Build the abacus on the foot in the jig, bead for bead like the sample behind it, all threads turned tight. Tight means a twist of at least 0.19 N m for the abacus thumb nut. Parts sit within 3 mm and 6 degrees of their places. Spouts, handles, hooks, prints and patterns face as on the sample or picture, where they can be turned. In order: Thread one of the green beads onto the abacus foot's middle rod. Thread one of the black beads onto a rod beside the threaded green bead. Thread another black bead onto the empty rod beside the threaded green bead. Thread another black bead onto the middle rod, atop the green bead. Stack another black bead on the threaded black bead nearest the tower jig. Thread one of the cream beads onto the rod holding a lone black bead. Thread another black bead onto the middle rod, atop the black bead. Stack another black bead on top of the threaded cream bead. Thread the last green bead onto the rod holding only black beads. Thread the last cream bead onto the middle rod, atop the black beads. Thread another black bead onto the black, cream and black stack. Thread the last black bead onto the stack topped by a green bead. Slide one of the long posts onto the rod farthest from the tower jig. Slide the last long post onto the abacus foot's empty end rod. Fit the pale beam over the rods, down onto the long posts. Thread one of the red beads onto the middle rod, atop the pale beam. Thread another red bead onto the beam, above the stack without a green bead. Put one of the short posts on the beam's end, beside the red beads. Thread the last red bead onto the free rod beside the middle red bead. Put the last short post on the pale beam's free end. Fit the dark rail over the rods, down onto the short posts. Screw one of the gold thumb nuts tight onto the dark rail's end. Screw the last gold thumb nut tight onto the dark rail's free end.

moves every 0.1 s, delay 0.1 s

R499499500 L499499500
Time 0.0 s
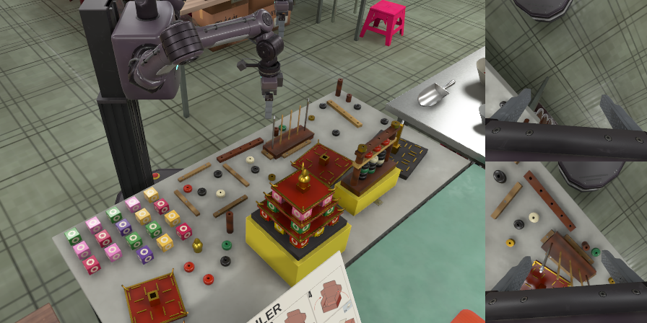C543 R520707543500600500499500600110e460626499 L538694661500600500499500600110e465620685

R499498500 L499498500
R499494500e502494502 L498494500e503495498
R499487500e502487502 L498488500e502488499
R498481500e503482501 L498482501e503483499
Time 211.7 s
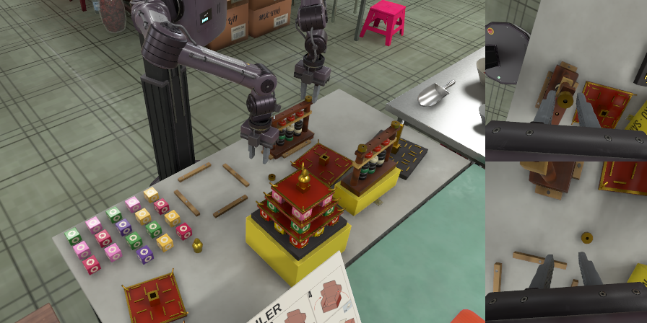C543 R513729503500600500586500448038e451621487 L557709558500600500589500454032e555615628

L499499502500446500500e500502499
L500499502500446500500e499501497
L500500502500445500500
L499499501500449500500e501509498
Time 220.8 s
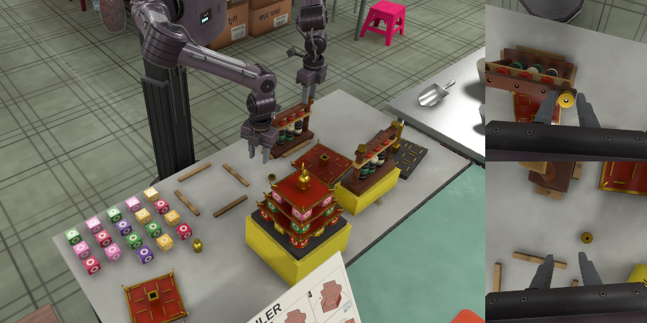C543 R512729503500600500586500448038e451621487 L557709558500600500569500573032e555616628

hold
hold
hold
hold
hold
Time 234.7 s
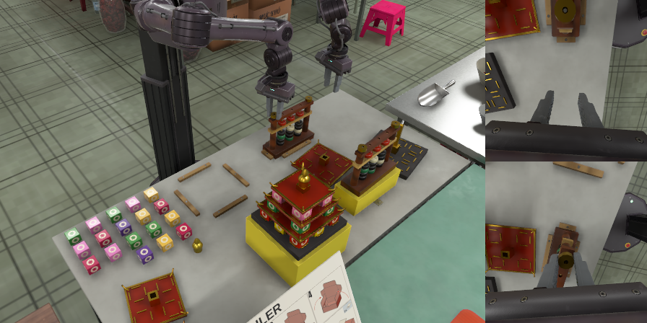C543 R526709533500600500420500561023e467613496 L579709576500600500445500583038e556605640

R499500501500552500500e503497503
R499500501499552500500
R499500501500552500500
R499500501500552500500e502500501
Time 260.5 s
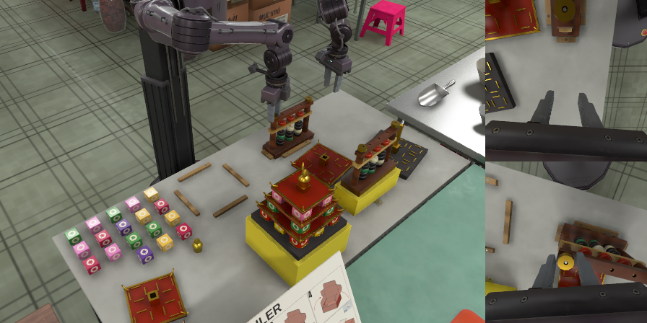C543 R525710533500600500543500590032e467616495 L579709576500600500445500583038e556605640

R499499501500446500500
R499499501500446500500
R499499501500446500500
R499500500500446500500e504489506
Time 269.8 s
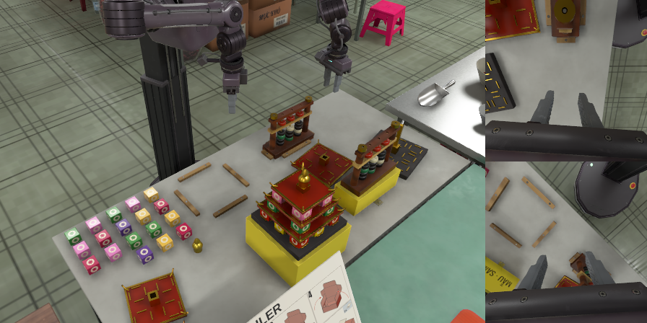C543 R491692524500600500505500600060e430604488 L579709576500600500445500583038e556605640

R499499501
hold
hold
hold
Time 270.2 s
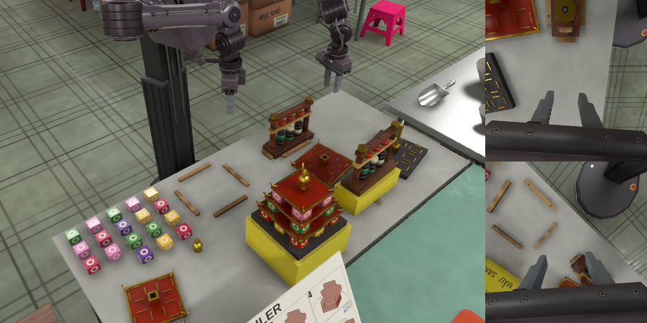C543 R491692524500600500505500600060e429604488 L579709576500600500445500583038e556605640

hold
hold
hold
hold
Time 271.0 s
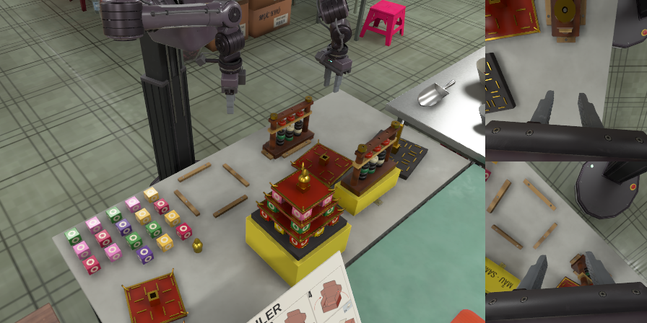C543 R491692524500600500505500600060e429604488 L579709576500600500445500583038e556605640

done
